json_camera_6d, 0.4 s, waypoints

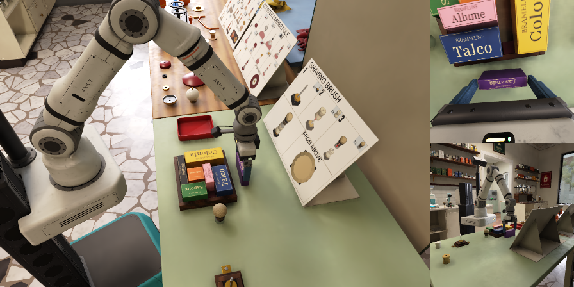R 90 65 990, 1 71 71, -13 -70 70, 110. Base. Camera 1565, -1 -71 -71
{"arm": {"position": [0.090, 0.065, 0.990], "rotation": [-0.991, 0.097, -0.087, -0.131, -0.700, 0.702], "gripper": 0.110}, "base": [0.000, 0.000, 0.000]}

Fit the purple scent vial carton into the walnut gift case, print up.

{"arm": {"position": [0.090, 0.071, 0.997], "rotation": [-0.991, 0.098, -0.087, -0.130, -0.700, 0.702], "gripper": 0.110}, "base": [0.000, 0.000, 0.000]}
